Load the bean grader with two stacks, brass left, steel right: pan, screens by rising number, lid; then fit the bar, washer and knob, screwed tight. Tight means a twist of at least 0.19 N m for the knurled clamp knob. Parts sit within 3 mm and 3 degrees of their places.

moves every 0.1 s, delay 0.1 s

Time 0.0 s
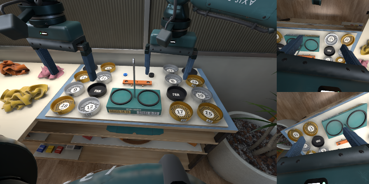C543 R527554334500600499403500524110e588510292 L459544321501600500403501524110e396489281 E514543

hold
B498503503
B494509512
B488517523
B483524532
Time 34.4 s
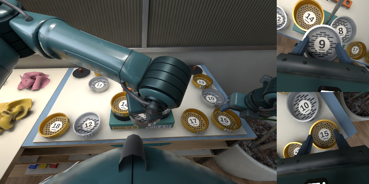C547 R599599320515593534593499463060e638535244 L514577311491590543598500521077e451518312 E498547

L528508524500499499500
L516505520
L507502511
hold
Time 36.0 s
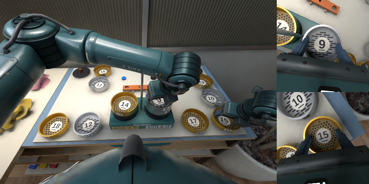C547 R599610319514593535592500462076e638536246 L523585329491590543597500522077e455524313 E498547

hold
hold
L500500500500500500490
L500500500500500500490
L500500500500500500490
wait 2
L500500500500500500490
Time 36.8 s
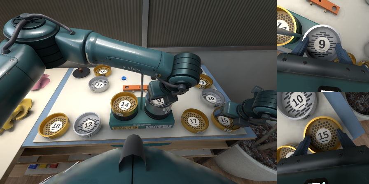C547 R599610319515593535592500462076e638536246 L523585329490590543597500522068e455524313 E498547

L500500500500500500493
hold
hold
hold
R500493500 L500491500
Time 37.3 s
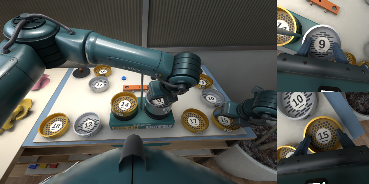C547 R599610319515593535592500462076e638536246 L523585329491590543597500522060e455524313 E498547

R498483500 L500480501
R491469502500499500500 L500466502500501500500
R483461504500498500500 L501457506
R474459505500497500500 L501457516500501500500
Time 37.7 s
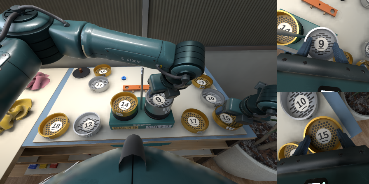C547 R596601320514593535593500463076e638535247 L523574330491590543598499521060e454517312 E498547

R467461505500497500500 L500463527501502501500
R462464504500497500500 L493479538501502501500
R459467503501498500500 L485495546501502500500
R456471501501498500500e484499550 L475507546501502500500
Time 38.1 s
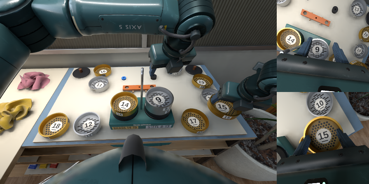C547 R581584322512593535594500467076e635538262 L521561343491590544598500519060e450514312 E498547

R454474498500497500500 L468513542501502500500
R453478495500497500500 L463516538501503500500
R451483492500497500500 L460517535501503500500
R450487489500497500500 L459518532502502500500
